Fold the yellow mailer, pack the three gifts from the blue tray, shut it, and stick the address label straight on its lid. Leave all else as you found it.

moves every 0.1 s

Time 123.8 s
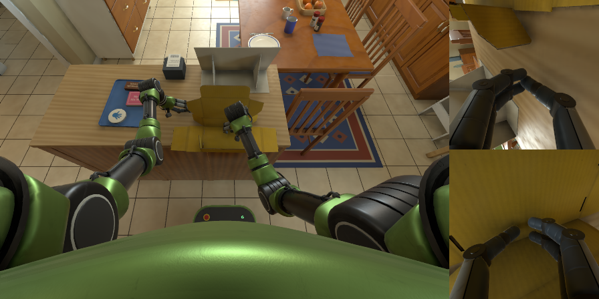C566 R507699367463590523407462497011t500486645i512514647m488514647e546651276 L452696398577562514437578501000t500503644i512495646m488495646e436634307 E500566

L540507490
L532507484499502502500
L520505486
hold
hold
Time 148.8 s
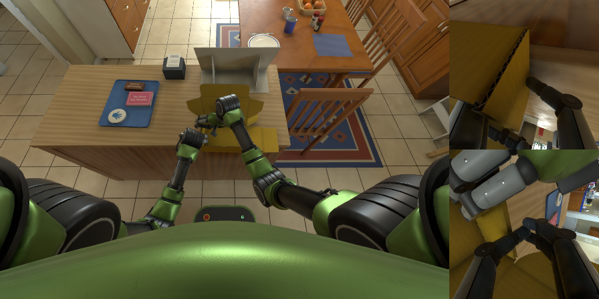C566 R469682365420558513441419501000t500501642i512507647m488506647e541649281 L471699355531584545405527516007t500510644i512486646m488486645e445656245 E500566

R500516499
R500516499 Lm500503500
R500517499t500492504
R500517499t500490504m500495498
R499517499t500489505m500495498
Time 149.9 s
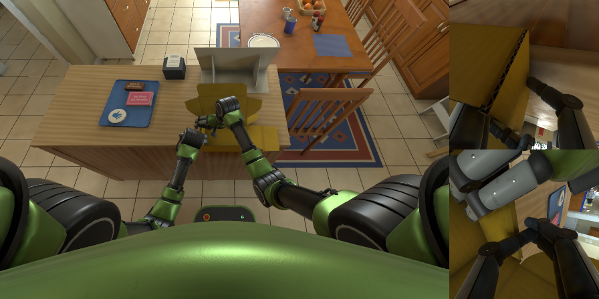C566 R469684365420558513441419501000t500510637i512509648m488509648e541649282 L471699355531584545405527516006t500511644i512487646m488487646e445656246 E500566

hold
R500494499t500489505i500492497m500491497 Lt500493498i500503499m500503499
R504477498t500497501i500484493m500484493 Lt500486493i500509496m500509496
R518468495t500507495i500478489m500478489 Lt500479488i500516493m500516493
R536466492t500508494i500483491m500483491 Li500517493m500518492
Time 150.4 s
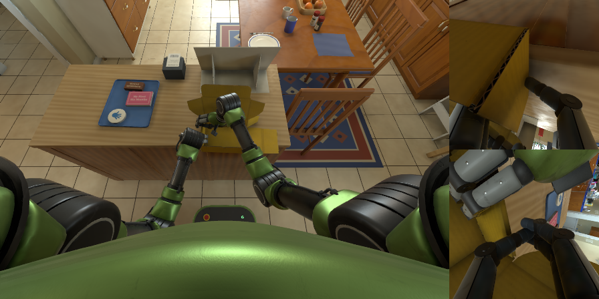C566 R471679364420559513441419502000t500505638i512503646m488503646e541649280 L471699354532584544405528516004t500508642i512487646m488487646e445655244 E500566

R552475487t500503498i500490495m500490495 L501500496500498500500i500517493m500519492
R561482486t500497502i500496498m500495498 L501500495500497500500
R564487486t500491504i500501500m500501500 L501500496500497500500t500486493i500513495m500515494
R562489487t500490505i500502501m500502501
R543492491t500491504i500502501 Lt500484492i500515494m500517493
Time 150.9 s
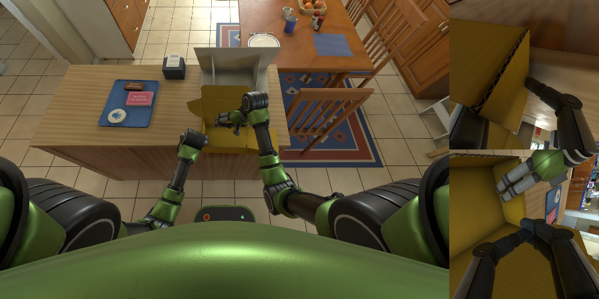C566 R496671359420558513441419502000t500503639i512503646m488503646e550652273 L471699353530584545405527513004t500508643i512487646m488487646e445655244 E500566

R522496495500500500500 Lt500481490i500517493m500519492
hold
Ri500502501m500502501
Rt500492504
hold
Rm500503501
Ri500503501
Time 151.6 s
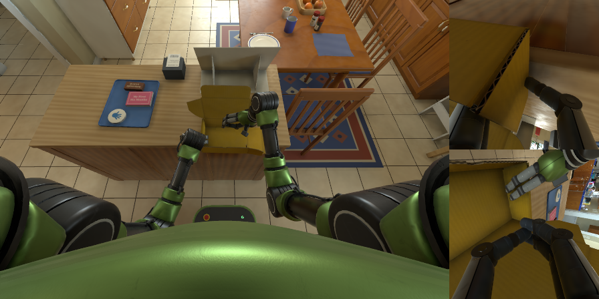C566 R501670358420558513441419502000t500501639i512503647m488502647e552653272 L471699353530584545405527513003t500508643i512488646m488487646e445655244 E500566

R499499500t500492503
hold
hold
R500500499
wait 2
Rt500493503 Lt500490496i500509497m500510496
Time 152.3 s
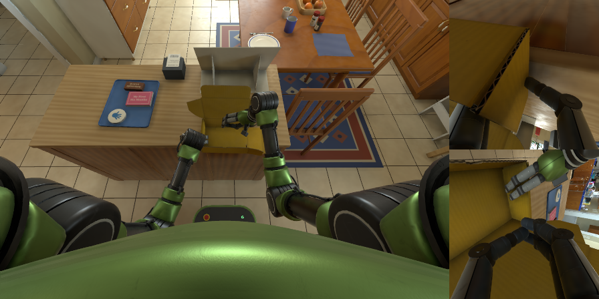C566 R501670358420558513441419502000t500496640i512505647m488504647e552653272 L471699353530584545405527513003t500508643i512487646m488487646e445655244 E500566

Lt500501500i500501500m500501500
Rt500502499i500497498m500497498 Lt500501500i500499500m500499500
Rt500513494i500489494m500489494 L500501499t500502500i500497500m500498500
Rt500521489i500482490m500482490 Lt500503500i500497500m500497500
Rt500517491i500486492m500485492 Lt500509501i500493500m500493500
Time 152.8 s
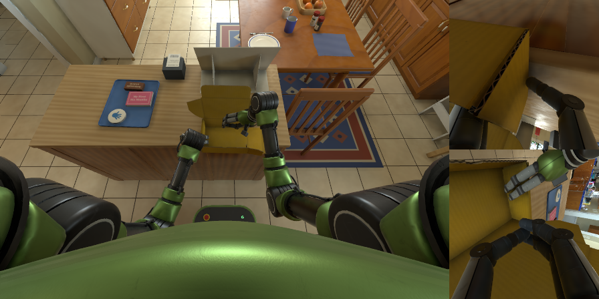C566 R501670358420558513441419502000t500500639i512501645m488501645e552653272 L471699353530584545405527512011t500512643i512484646m488483646e445655244 E500566

Rt500508496i500492496m500492496 Lt500511502i500492500
Rt500502500i500497499m500497499 Li500493500m500496500
Rt500496502i500502501m500502501 Lt500505501i500497500
Rt500494503i500503502m500503502 Li500501500
Rm500502501 Li500501500
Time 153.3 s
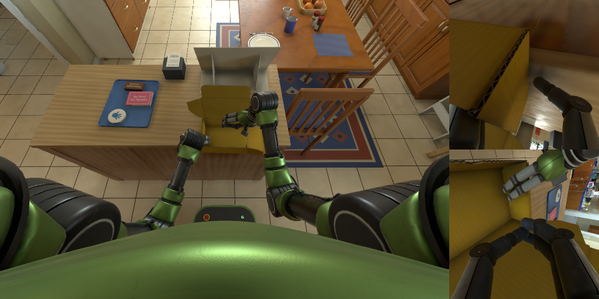C566 R501670358420558513441419502000t500497641i512504647m488504647e552653272 L471699353530584545405527513027t500522645i512477646m488478646e445655244 E500566

Li500501500
hold
Rt500499501 Lt500501500
Rt500503498i500497498m500497498 L497490494
Rt500513493i500489494m500489494 L491473485
Rt500515492i500487493m500487493 L485459477
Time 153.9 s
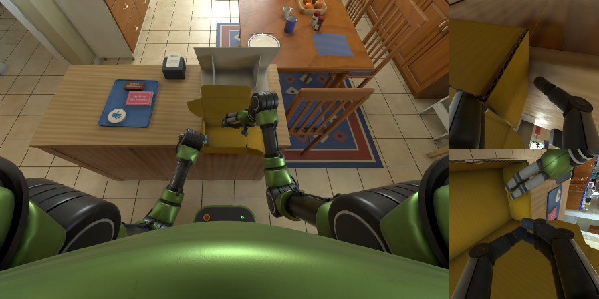C566 R501670358420558513441419502000t500497641i512503646m488503646e552653272 L470696351530584545405528512028t500523645i512478646m488478646e444655242 E500566

Rt500507497i500493497m500493497 L482451473
Rt500499501i500499500m500499500 L485459477
Rt500495502i500502501m500502501 L491475486
Ri500502501
Rt500498501
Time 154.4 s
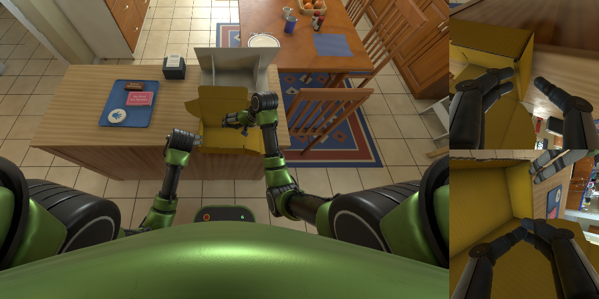C566 R501670358420558513441419502000t500496642i512504647m488504647e552653272 L464682344530584545405527513028t500523645i512478646m488478646e443655236 E500566

hold
hold
hold
Ri500499500
Rt500500501m500499500 L500498498
hold
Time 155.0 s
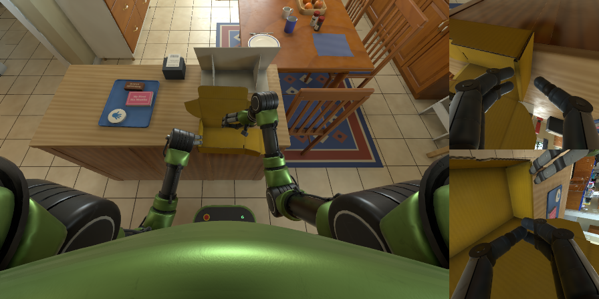C566 R501670358420558513441419502000t500496642i512504647m488504647e552653272 L464681343530584545405527513028t500523645i512478646m488478646e443655236 E500566

L500499498
Ri500499499
hold
L500499499
R501500498 Lt500498500i500503500m500503500
R507503489 Lt500496500i500505500m500505500
R515506478499499499500t500501500i500498499m500498499
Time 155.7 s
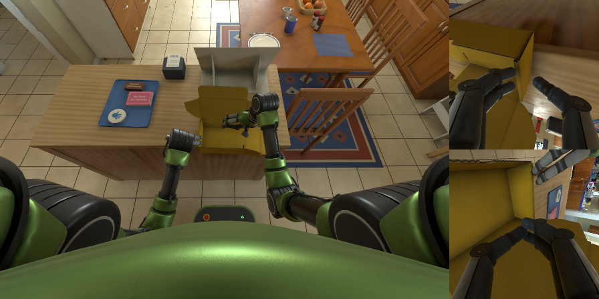C566 R502671356420558513441419502000t500496643i512504647m488504647e552653271 L464681343530584545405528513022t500520645i512481646m488481646e443655236 E500566

R520508469499498499500 Lt500496500i500505500m500505500
R523510466498498499500 L502498499t500496500i500504500m500504500
R523510466498498499500 L513493507497500499500t500496500
R523510466498498499500 L526487517493499498500t500496499i500503499m500503499
R523510467498497499500 L537489525490499497500t500499500i500501500m500501500
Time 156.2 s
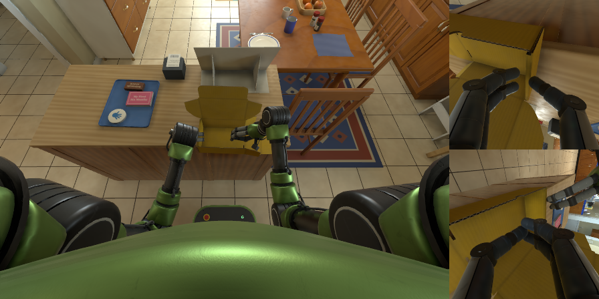C566 R512675343421560509440420502000t500496643i512504647m488504647e555655258 L470679347531586541405529511012t500515645i512486646m488486646e444655242 E500566

R523511467 L543495527488500497500t500497499i500503499m500503499
R523511467499498499500 L543506528488500497500t500500501i500500501m500500501
R522512466499498498500 L540514528489500497500t500498500i500502500m500502500
R522514467498497498500 L535521530489500497500t500501501i500499501m500499501
R522517469 L529525531489500497500i500499500m500499500
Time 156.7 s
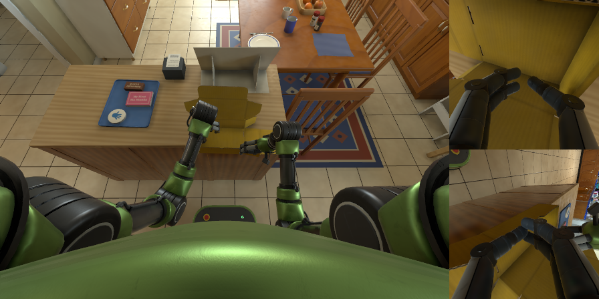C566 R522680328422562505438421502000t500496643i512504647m488504647e556655244 L487684360535590526406535505010t500514645i512487647m488487647e453654266 E500566

R524521477498498499500i500497499 L519530524492500497500
R526524485498498499500 L509535513
R528527493498498498500 L502535503
R529528497499498498500 L500530499
R529529498499498498500 L499524498
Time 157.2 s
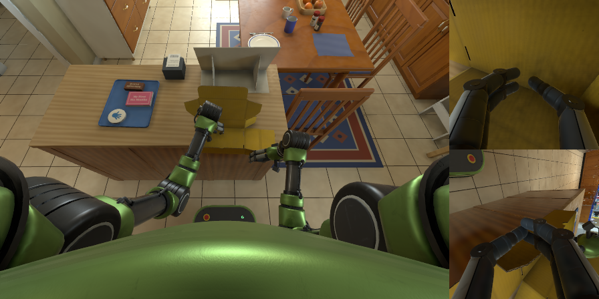C566 R534692323422563501437422502000t500496643i512504647m488504647e555655238 L491698364537591521407537503011t500515645i512486647m488486646e456652272 E500566

R529527499499498498500 L499519499
R521520499 L499513499t500501500
R511510500499499499500m500497499 Lt500505502
Lt500508504
Lt500511505
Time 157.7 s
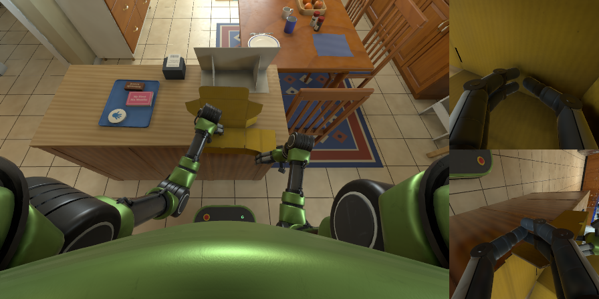C566 R541698324423564499436423502000t500496643i512504647m488503647e554655241 L490701365537590522407537503003t500507642i512486647m488486646e455652272 E500566

Lt500513506
Lt500515506
R499500501 Lt500517507
R500501507 Lt500519507
R501502516 Lt500520507
R505502527501501500500 Lt500521507
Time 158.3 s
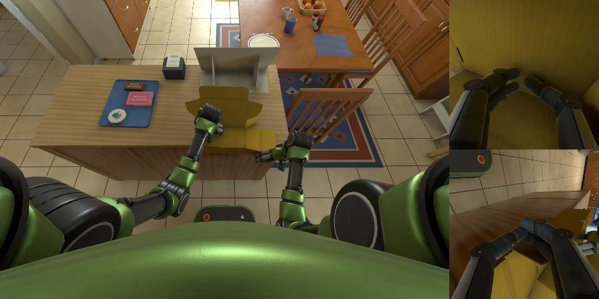C566 R541699327423564498436423502000t500496643i512504647m488503647e555655243 L491700365537590522407537503005t500508643i512486647m488486646e455652273 E500566

R508501536502502500500 Lt500522507
R503500542503504500500 Lt500524507
R493500543504505500500 Lt500525507
R479499539505506499500 Lt500526506
R469498533505506499500 Lt500527506
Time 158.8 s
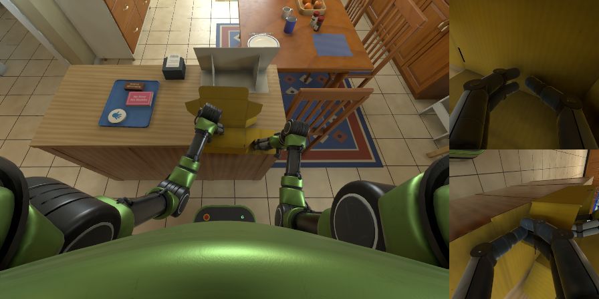C566 R538699344423564507436423502000t500496643i512504647m488503647e557655256 L491700365537590522407537503007t500510644i512486647m488486646e455652273 E500566

R463497522505506499500t500501500 Lt500528506
R462496512505505500500 Lt500528506
R464496503504504500500 Lt500529506
R466497497503503500500 Lt500529506
R467499490i500499500 Lt500530506
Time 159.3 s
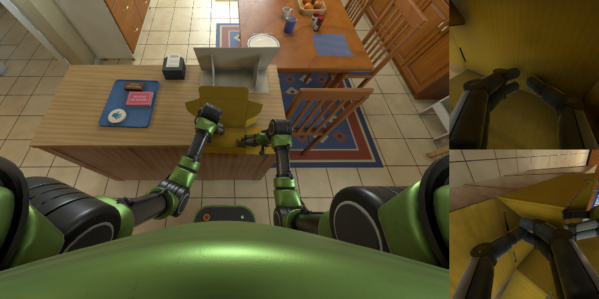C566 R523698348425564515436424501000t500496643i512503647m488503647e556655255 L491700365537590522407538503008t500511644i512486647m488486646e455652273 E500566

R470500485 Lt500531506
R479500487500501501500t500501500
R488500493 Lt500532506
hold
R501500501m500498499 Lt500533506
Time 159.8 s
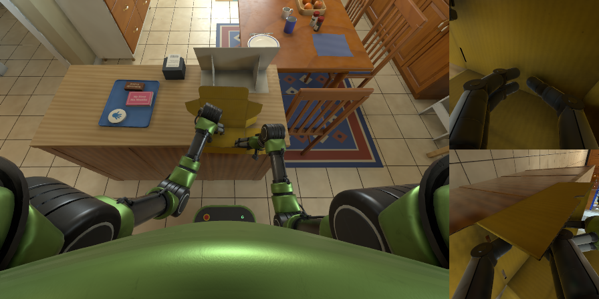C566 R516698344424563516436423502000t500496643i512504647m488503647e556656250 L491700366537590522407538503009t500512644i512486647m488486646e455652273 E500566

R515500509
R532499517
R548494519501501499500 Lt500533506
R557488516502502499500 Lt500534506
R558488520502502500500
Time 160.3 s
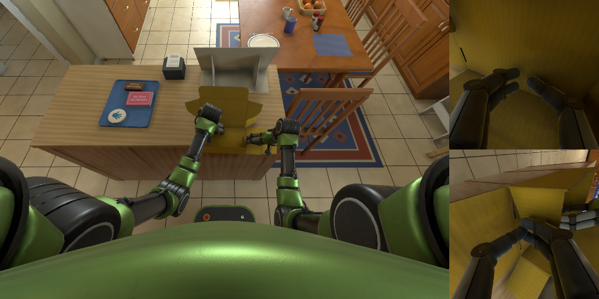C566 R534695350424563518436423502000t500496643i512504647m488503647e556655255 L491699365538590522407538503009t500512644i512486647m488486646e455652273 E500566

R556491529501502501500
R553496538501501502500 Lt500534505
R550498544 Lt500534505
R541500548500500501500 Lt500535505
R530500552m500498499
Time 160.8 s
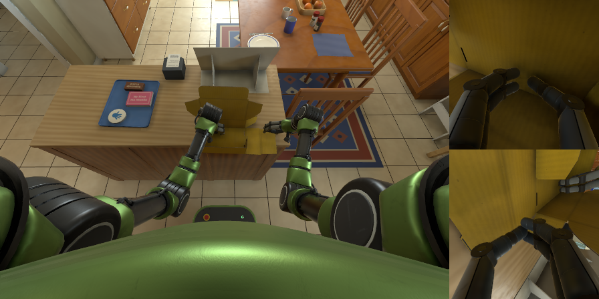C566 R555694368422560519439421501000t500496643i512504647m488503647e562652273 L491699365537590522407538503010t500513645i512486647m488486646e455652273 E500566

R516501554
R506502555
R497503555
R491503551
R478504539499499499500
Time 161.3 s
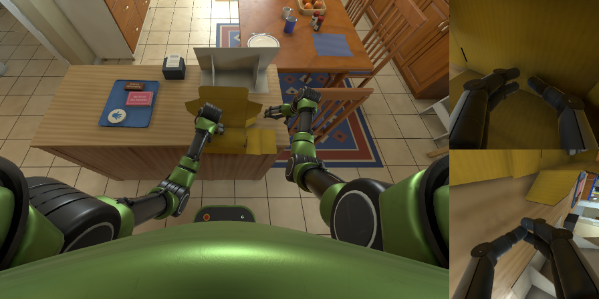C566 R556695391422560519439421501000t500496643i512504647m488503647e567643296 L491699365537590522407538503010t500513645i512486647m488486646e455652273 E500566

R467505523498499498500
R457505510498498497500
R454505501498498497500
R459506492498497498500
R466507486
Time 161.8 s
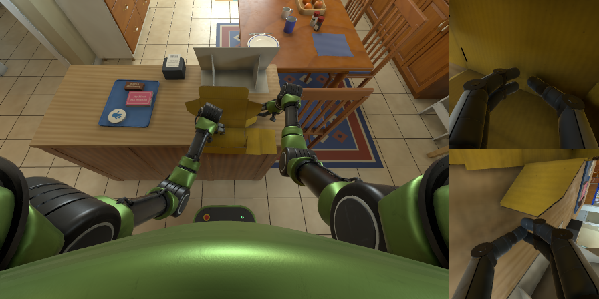C566 R540697393424563514436423502000t500496643i512504647m488503647e562640301 L491699365538590522407538503010t500513645i512486647m488486646e455652273 E500566

R479505489499499499500
hold
R496500499
hold
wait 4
R497501501
